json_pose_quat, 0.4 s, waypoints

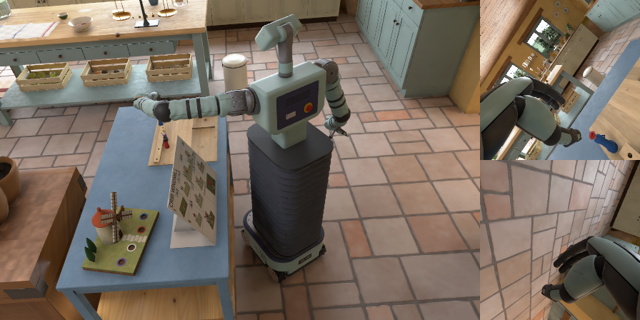R 142 -597 595, -50 -61 -61, 86 -35 -36, 30, tips 13 18 105, 17 61 105, 4 60 106. L 555 439 1034, 37 -18 -91, -68 62 -40, 45, tips 13 -11 105, 18 -68 106, 4 -68 105. Base. Camera -1104 867 2134, 64 -35 -68, -53 -85 -6
{"right": {"position": [0.142, -0.597, 0.595], "rotation": [0.090, 0.697, 0.564, -0.434], "gripper": 0.030, "thumb": [0.013, 0.018, 0.105], "index": [0.017, 0.061, 0.105], "middle": [0.004, 0.060, 0.106]}, "left": {"position": [0.555, 0.439, 1.034], "rotation": [0.137, -0.405, 0.890, -0.161], "gripper": 0.045, "thumb": [0.013, -0.011, 0.105], "index": [0.018, -0.068, 0.106], "middle": [0.004, -0.068, 0.105]}, "base": [0.000, 0.000, 0.000]}

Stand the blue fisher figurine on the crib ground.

{"right": {"position": [0.143, -0.597, 0.595], "index": [0.017, 0.060, 0.105]}, "left": {"position": [0.616, 0.436, 0.965], "rotation": [0.098, -0.603, 0.783, -0.119], "gripper": 0.046}}
